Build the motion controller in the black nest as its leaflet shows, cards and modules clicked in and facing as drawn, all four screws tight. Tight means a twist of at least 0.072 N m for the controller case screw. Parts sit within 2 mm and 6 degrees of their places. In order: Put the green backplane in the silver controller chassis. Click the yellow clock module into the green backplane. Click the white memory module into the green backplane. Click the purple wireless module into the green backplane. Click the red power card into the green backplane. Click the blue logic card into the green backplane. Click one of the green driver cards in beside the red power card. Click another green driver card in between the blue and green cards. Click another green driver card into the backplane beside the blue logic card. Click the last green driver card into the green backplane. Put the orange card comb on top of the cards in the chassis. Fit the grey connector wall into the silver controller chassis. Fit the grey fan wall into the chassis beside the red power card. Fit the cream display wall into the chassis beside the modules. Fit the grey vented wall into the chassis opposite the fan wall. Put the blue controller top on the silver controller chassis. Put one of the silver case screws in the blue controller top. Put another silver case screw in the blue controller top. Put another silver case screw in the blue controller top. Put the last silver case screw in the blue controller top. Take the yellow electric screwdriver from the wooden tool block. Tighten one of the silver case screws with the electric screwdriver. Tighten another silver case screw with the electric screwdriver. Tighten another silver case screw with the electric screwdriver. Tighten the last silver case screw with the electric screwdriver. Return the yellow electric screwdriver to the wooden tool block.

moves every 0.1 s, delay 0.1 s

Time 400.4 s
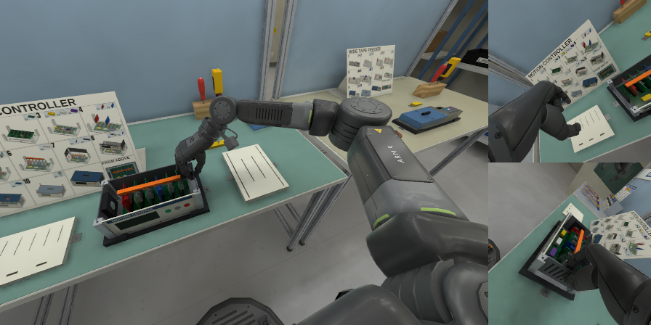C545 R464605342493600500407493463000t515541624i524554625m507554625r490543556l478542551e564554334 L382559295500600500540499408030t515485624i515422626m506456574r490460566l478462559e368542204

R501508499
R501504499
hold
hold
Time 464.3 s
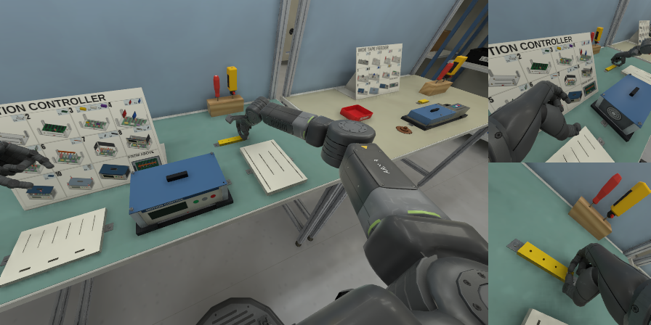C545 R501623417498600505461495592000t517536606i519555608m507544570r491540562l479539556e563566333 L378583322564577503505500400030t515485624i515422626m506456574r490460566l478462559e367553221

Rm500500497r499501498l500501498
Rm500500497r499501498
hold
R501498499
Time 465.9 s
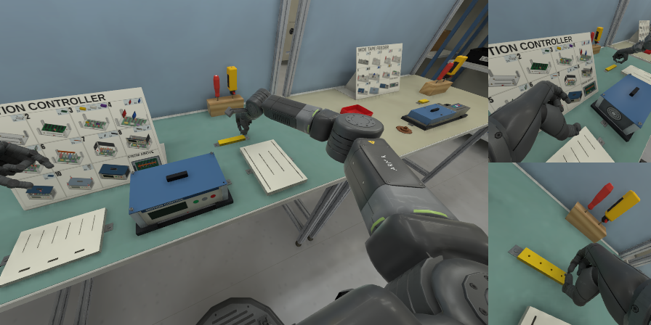C545 R500613413498600505461495592000t518536606i519555608m507544566r490541559l479541554e568560333 L378583322564577503505500400030t515485624i515422626m506456574r490460566l478462559e367553221

R494480449499500499500
R493482444499500498500
R492485441498500498500
R492486441e515490495
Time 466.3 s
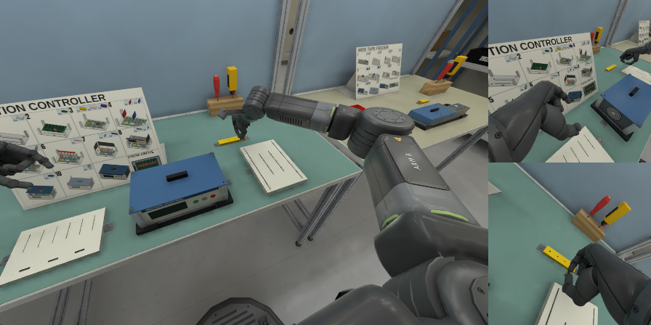C545 R497606391500600504462496592000t518536606i519555608m507544566r490541559l479541554e578556331 L378583322564577503505500400030t515485624i515422626m506456574r490460566l478462559e367553222

R492487441498500499500e511489496
R492486441498500498500
R492486440497500498500
R492486441
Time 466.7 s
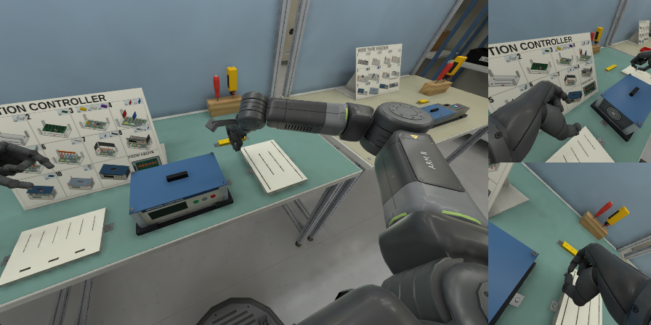C545 R493600367502600502462498592000t518536606i519555608m507544566r490541559l479541554e581552330 L378583322564577503505500400030t515485624i515422626m506456574r490460566l478462559e367553222

R492486441498500498500e494489502
R491488441498499498500e487488504
R492493444498499498500e483491505
R493501450498500498500e481496506
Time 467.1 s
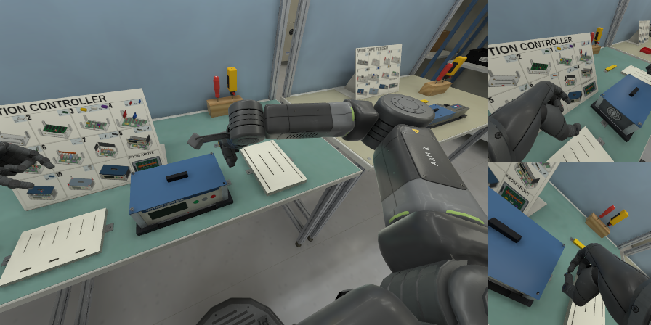C545 R490596344504600501461501592000t518536606i519555608m507544566r490541559l479541554e577548331 L378583322564577503505500400030t515485624i515422626m506456574r490460566l478462559e367553222

R496508467498500499500
R499514483
R501511495
hold
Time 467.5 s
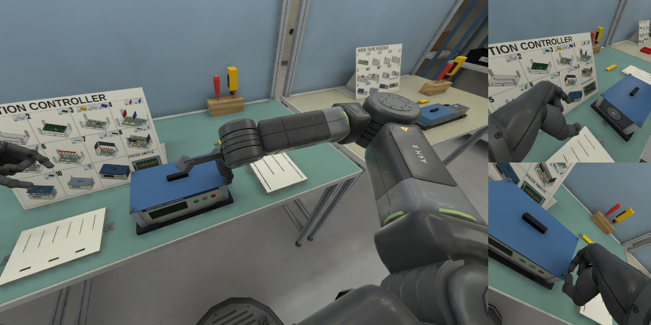C545 R489600335505600499461502592000t518536606i519555608m507544566r490541559l479541554e574550332 L378583322564577503505500400030t515485624i515422626m506456574r490460566l478462559e367553222

hold
hold
R501500499501500502500
R501501499502500504500
hold
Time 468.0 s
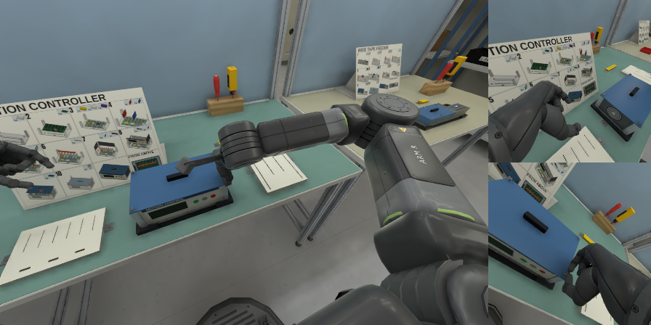C545 R489601335503600500461501592000t518536606i519555608m507544566r490541559l479541554e575551332 L378583322564577503505500400030t515485624i515422626m506456574r490460566l478462559e367553222

R502501500501500502500
R502501500
R501502500
hold
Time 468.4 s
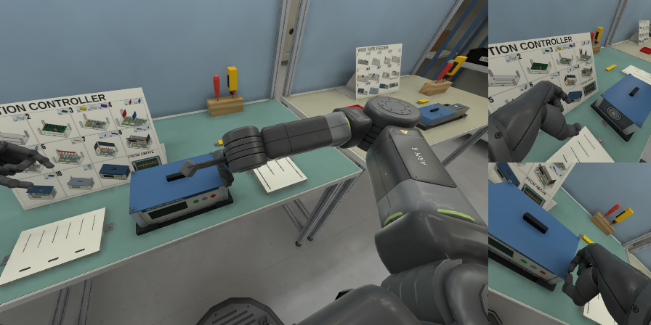C545 R488601335500600501461499592000t518536606i519555608m507544566r490541559l479541554e575551332 L378583322564577503505500400030t515485624i515422626m506456574r490460566l478462559e367553222

hold
R502499499
hold
hold
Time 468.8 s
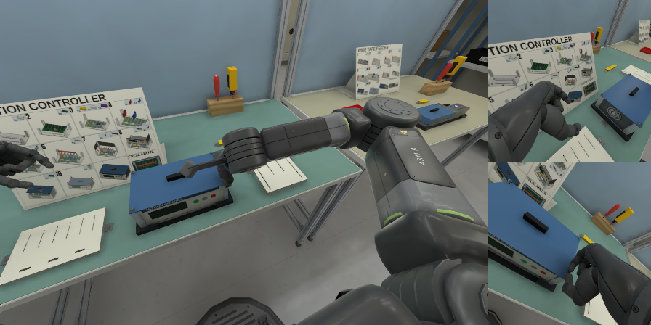C545 R488602335500600501461499592000t518536606i519555608m507544566r490541559l479541554e575552332 L378583322564577503505500400030t515485624i515422626m506456574r490460566l478462559e367553222

hold
R501499499501500499500
R500499499501500498500
hold
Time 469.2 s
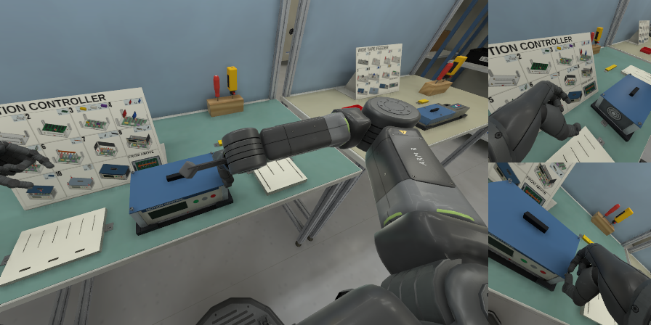C545 R488602335502600502461499592000t518536606i519555608m507544566r490541559l479541554e574551332 L378583322564577503505500400030t515485624i515422626m506456574r490460566l478462559e367553222

R501500500
R501501500
R502502500t500503499i501497498r500501499
R501501499
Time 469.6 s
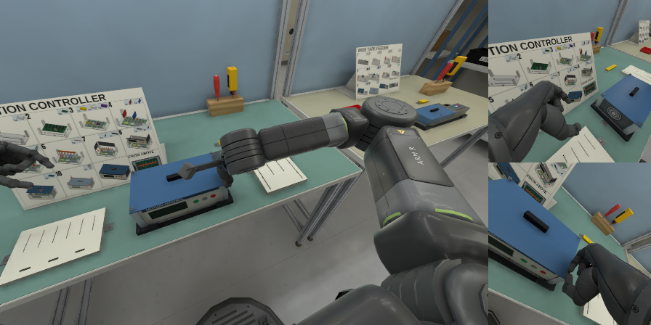C545 R488602335502600502461499592000t518536606i519555608m507544566r490541559l479541554e574552332 L378583322564577503505500400030t515485624i515422626m506456574r490460566l478462559e367553222

R501501499
hold
Rt500502500
Rm500500501r500500501
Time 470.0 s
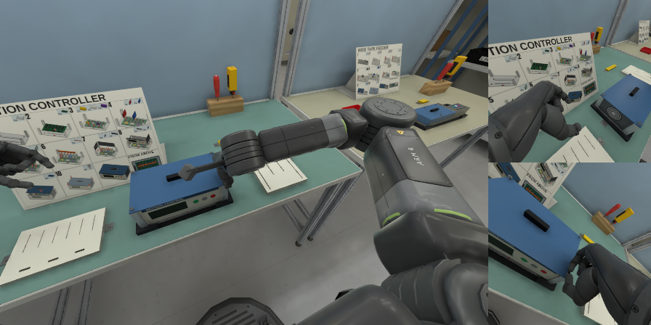C545 R488603335502600502461499592000t517536607i519555608m507544567r490542559l479541554e574552332 L378583322564577503505500400030t515485624i515422626m506456574r490460566l478462559e367553222

Rl500500501
Rt501502499
Rt501501499i500499499 L501493500
Rt500500499i500499500m500500499r500500499l500500499 L501484500
R501494499t500499500i500501500 L502470499
R501487499t500498500i500502500 L502455499
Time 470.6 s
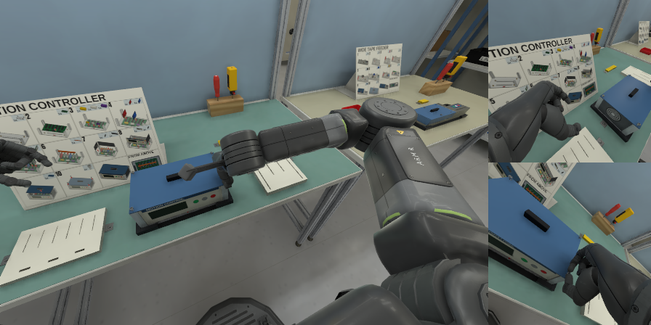C545 R488603335502600502461499592000t517536606i519555608m507544567r490542559l478541554e574552332 L378579322564576503505500400030t515485624i515422626m506456574r490460566l478462559e367551222

R502482499t500497500i500505500m500500501r500500501l501500501 L501445500
R502481500t500497500i499506500m500500504r500500502l500500502 L502442500
R502486500m500500506r500500503e501495500 L502451499e504480510
Rm500500505r500500503l500500502e500495500 L502464499e503483507
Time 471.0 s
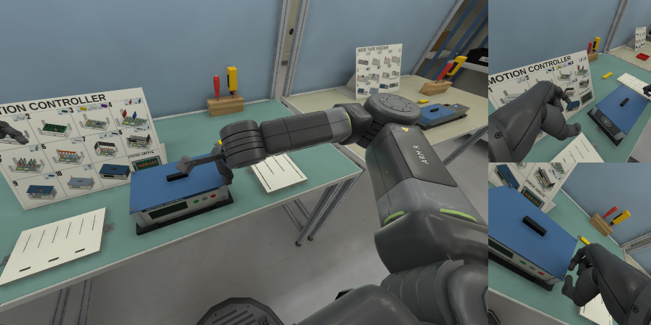C545 R488596335502600502461499592004t517533606i519560608m507544569r490541560l478540555e574549332 L378558322564577503505500400030t515485624i515422626m506456574r490460566l478462559e368544226

Rm499500504r500500503 L501479500
Rl500500502 L501490500
Rr500500502
Rm500500501
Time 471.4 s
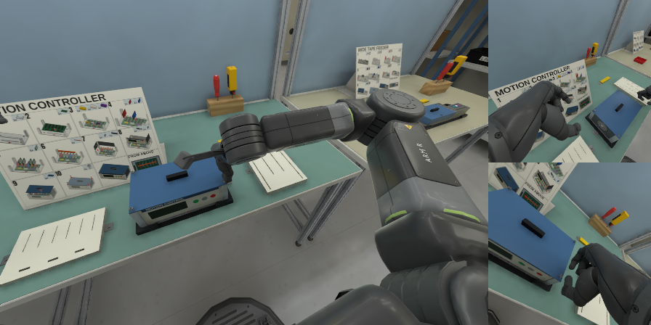C545 R488595334502600502461499592005t517532606i518562608m506543574r490541564l478540557e574548332 L378550322564577503505500400030t515485624i515422626m506456574r490460566l478462559e369541227

Rr500499501l501500501
Rr500499501
B505500500
Rl500499501 B515500500
Rr500500501 B526500500
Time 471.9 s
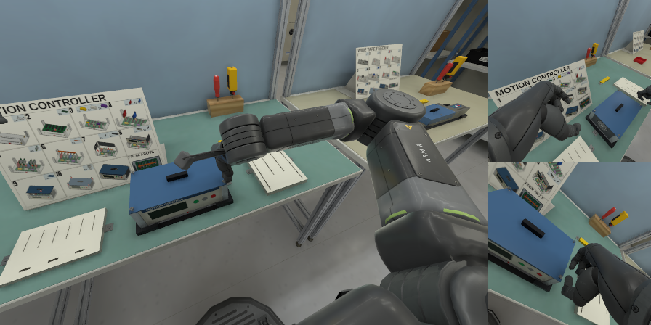C544 R488595335502600503461498592005t517532606i518562608m506543574r490540565l479540559e573548333 L378550323564577503505500400030t515485624i515422626m506456574r490460566l478462559e368541229

R499501505 B536500500
B545501500
B551501500
B555501500
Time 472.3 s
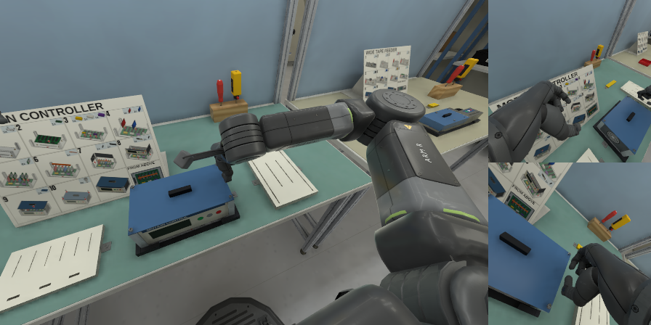C545 R488595335502600502461499592005t517532606i518562608m506543574r490540566l478539559e574548332 L378550323564577503505500400030t515485624i515422626m506456574r490460566l478462559e369541228

B558500501
B559500500
B559500500
B555501500
